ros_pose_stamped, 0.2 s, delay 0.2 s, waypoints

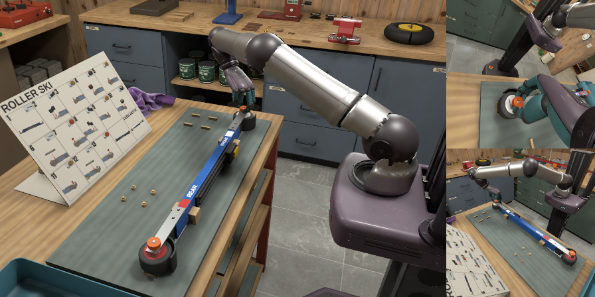R 487 -316 89, -1 0 -100, -82 57 0, 20, tips 15 29 124, 24 64 126, 6 63 125, -10 43 56, -22 42 51. Base. Camera 176 784 676, 27 -79 -55, -94 -33 1
pose: {position: {x: 0.4870, y: -0.3158, z: 0.0891}, orientation: {x: 0.464, y: -0.886, z: 0.001, w: 0.004}}
gripper: {position: 0.0200}
thumb: {thumb_x: 0.0154, thumb_y: 0.0286, thumb_z: 0.1240}
index: {index_x: 0.0236, index_y: 0.0642, index_z: 0.1256}
middle: {middle_x: 0.0060, middle_y: 0.0630, middle_z: 0.1255}
ring: {ring_x: -0.0100, ring_y: 0.0432, ring_z: 0.0559}
little: {little_x: -0.0220, little_y: 0.0421, little_z: 0.0508}
base: {forward: 0.0000, left: 0.0000, turn_left: 0.000}

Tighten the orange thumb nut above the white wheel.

pose: {position: {x: 0.4860, y: -0.3159, z: 0.0888}, orientation: {x: 0.472, y: -0.882, z: 0.000, w: 0.003}}
gripper: {position: 0.0325}
thumb: {thumb_x: 0.0151, thumb_y: 0.0208, thumb_z: 0.1242}
index: {index_x: 0.0239, index_y: 0.0713, index_z: 0.1255}
middle: {middle_x: 0.0060, middle_y: 0.0711, middle_z: 0.1253}
ring: {ring_x: -0.0100, ring_y: 0.0412, ring_z: 0.0578}
little: {little_x: -0.0220, little_y: 0.0411, little_z: 0.0528}
base: {forward: -0.0001, left: 0.0002, turn_left: 0.000}
